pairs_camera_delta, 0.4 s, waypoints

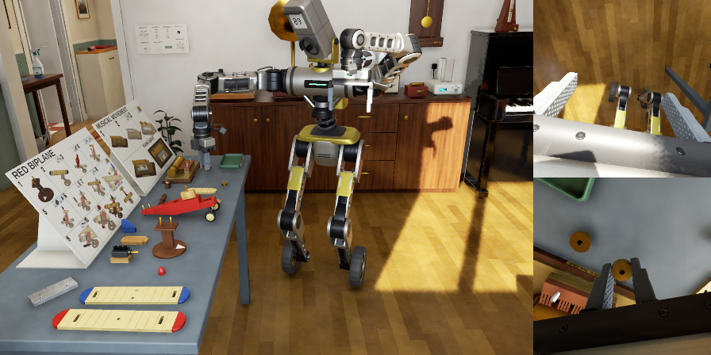R -241 -45 1680, 3 93 37, 61 28 -74, 23. L 267 -225 1377, 3 93 37, -93 -11 35, 110. Base. Camera 612, -3 -93 -37

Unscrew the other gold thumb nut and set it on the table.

R: position x=+2 y=+21 z=+8 rotation rx=+0.1 ry=+8.9 rz=+3.4 grip=-11 | L: position x=+0 y=+0 z=+0 | base forward=+0 left=+0 turn_left=+0.0
